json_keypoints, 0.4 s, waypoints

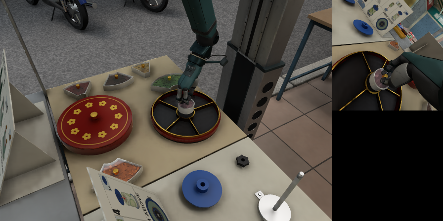R 334 136 94, 0 0 -100, 92 39 0, 7, tips 15 35 124, 24 55 125, 7 58 125. Base. Camera 700 705 701, -31 -64 -70, -90 44 1
{"arm": {"points": [334.2, 135.4, 213.8, 321.7, 130.5, 93.8, 346.5, 141.1, 93.8], "thumb": [15.1, 34.8, 124.0], "index": [24.1, 55.4, 125.4], "middle": [6.5, 58.1, 124.7]}, "base": [0.0, 0.0, 0.000]}

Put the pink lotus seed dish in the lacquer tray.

{"arm": {"points": [332.6, 134.3, 208.0, 323.7, 131.9, 88.0, 342.2, 139.6, 88.1], "thumb": [16.9, 47.3, 119.9], "index": [22.3, 48.2, 122.6], "middle": [6.1, 53.5, 122.7]}}
